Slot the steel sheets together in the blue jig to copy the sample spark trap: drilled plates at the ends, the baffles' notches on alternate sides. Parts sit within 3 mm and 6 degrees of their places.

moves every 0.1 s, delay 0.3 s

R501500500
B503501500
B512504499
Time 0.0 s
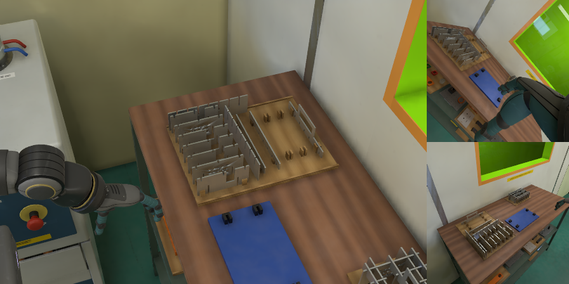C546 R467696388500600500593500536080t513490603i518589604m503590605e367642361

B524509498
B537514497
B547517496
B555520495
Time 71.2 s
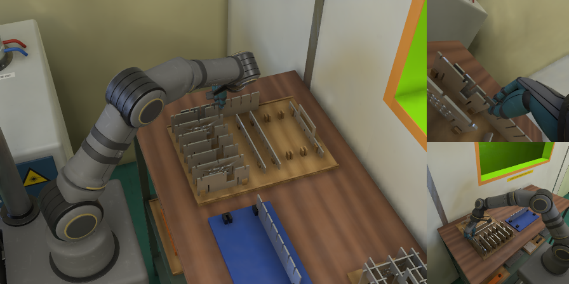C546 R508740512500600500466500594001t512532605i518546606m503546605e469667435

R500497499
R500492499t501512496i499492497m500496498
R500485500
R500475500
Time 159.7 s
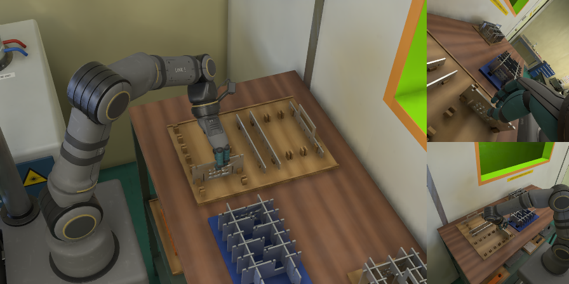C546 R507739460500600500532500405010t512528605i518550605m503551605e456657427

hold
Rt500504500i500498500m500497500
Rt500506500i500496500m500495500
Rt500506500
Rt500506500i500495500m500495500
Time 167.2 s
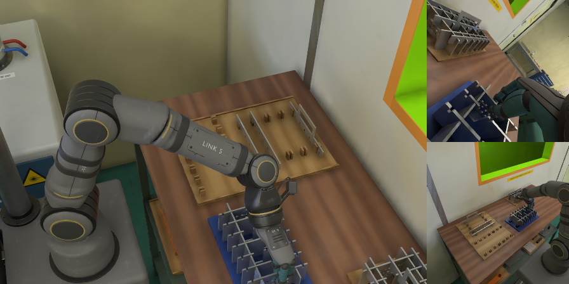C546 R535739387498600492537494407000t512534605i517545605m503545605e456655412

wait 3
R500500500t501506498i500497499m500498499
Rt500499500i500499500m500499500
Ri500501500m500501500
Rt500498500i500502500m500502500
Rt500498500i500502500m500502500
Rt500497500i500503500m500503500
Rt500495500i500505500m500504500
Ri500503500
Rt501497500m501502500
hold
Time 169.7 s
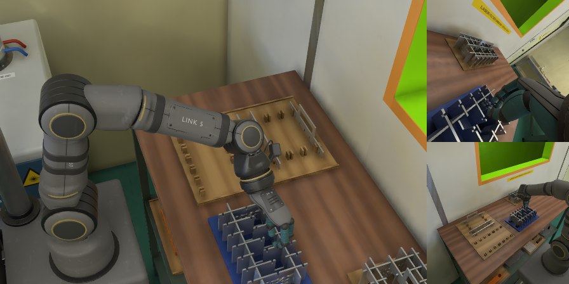C546 R534727403500600493559494419011t513527605i518551605m504551606e446653413

R495500557502474500500
R495500557502473501500
R495500557502473501500
R496500558502473501500
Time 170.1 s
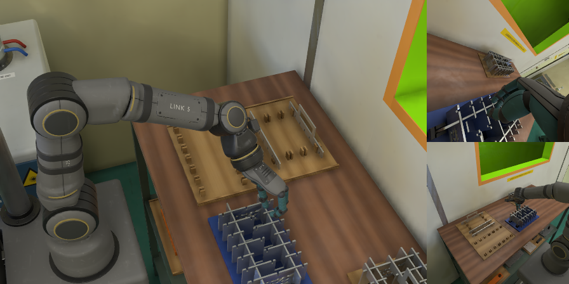C546 R532727423502600494581495441011t513527605i518551605m504551606e441652413

R496500558502474500500
R496500558501474500500
R496499558501474500500
R495500558501473501500
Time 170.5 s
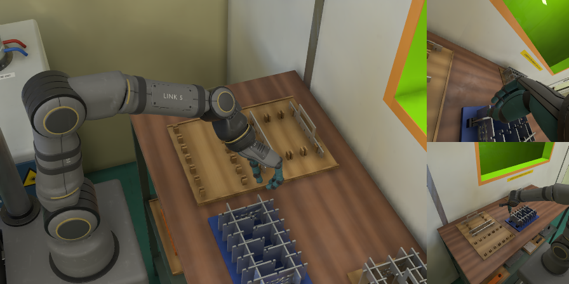C546 R531727438502600496593496463011t513527605i518551605m504551606e440652414

R495500557502473501500
R496500557502473501500
R496504557502474501500
R496509557501474501500
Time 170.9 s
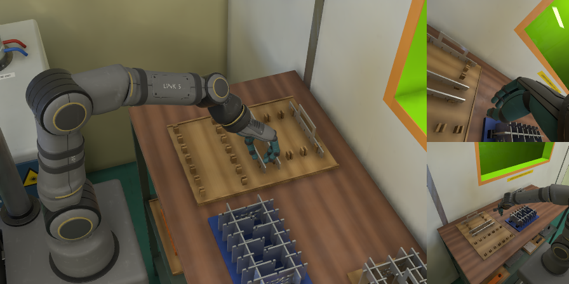C546 R530727458503600498600497493011t513527605i518551605m504551606e442652416

R496518553501476501500
R497530543501480501500
R498536530501486501500
R499537517
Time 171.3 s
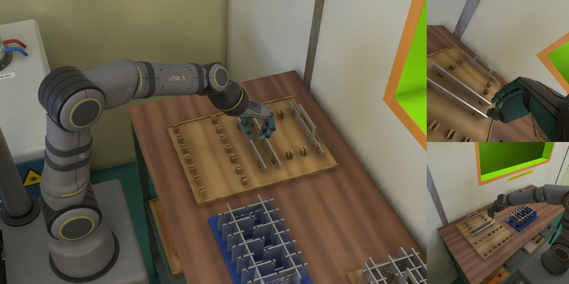C546 R528728474502600500598498517011t513527605i518551605m504551606e446653418

R500529508501496500500
R500518503
R500509500
hold
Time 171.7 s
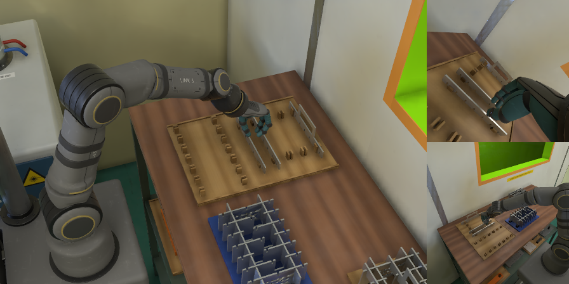C546 R528740484501600500595499532011t513527605i518551605m504551606e454656424

hold
hold
hold
hold
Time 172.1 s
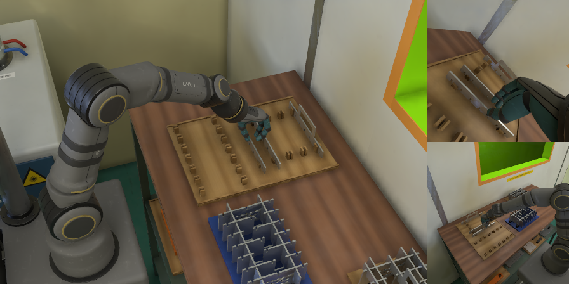C546 R528742484501600501595499533011t513527605i518551605m504551606e455656424

hold
R501499499
hold
hold
R501499499
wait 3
R500503499
R500507499
R500511499
R500513500
R501513499
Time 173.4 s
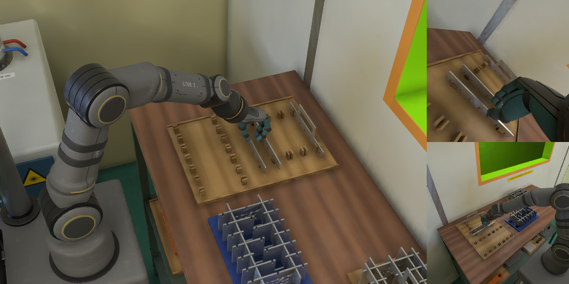C546 R528742483501600501595498532011t513527605i518551605m504551606e455656424

R501511499
hold
R500504500
hold
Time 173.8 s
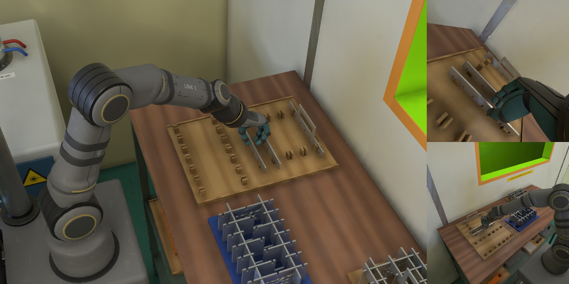C546 R528746483501600501595499532011t513527605i518551605m504551606e456657425

hold
hold
hold
Rt500507500i500495500m500494500
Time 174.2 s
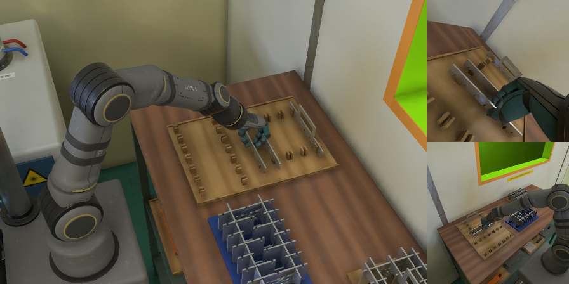C546 R528747484501600501595498533011t513527605i518551605m504551606e457657426

hold
Rt500507500i500495500
Rt500506500i500494500m500494500
Rt500502499m500499499
Rt500506497i500497498m500498498
R501499499t501511495i499496497m500497497
